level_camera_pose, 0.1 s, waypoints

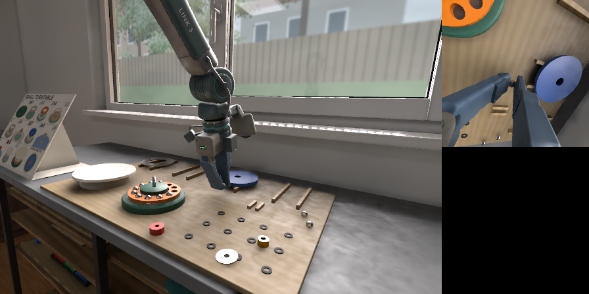R 11 204 565, 13 97 20, 53 -24 82, 11. Camera 251, 1 19 98, 100 -3 0
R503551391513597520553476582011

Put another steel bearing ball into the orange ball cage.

R478548393510598515554483583009
